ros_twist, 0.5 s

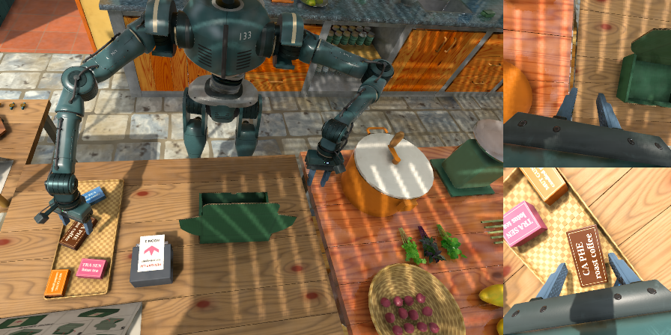R 593 -446 51, 20 -8 -98, -32 -95 1, 76. L 458 341 210, 25 0 -97, 0 -100 0, 36. Base. Camera 991 22 1023, -57 10 -81, 0 99 12

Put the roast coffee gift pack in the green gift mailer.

right_twist: {linear: {x: 0.007, y: -0.007, z: -0.044}, angular: {x: 0.01, y: 0.00, z: 0.00}}
right_gripper: {position: 0.049}
left_twist: {linear: {x: 0.000, y: 0.000, z: 0.000}, angular: {x: 0.00, y: 0.00, z: 0.00}}
left_gripper: {position: 0.036}
cmd_vel: {linear: {x: 0.000, y: 0.000}, angular: {z: 0.000}}
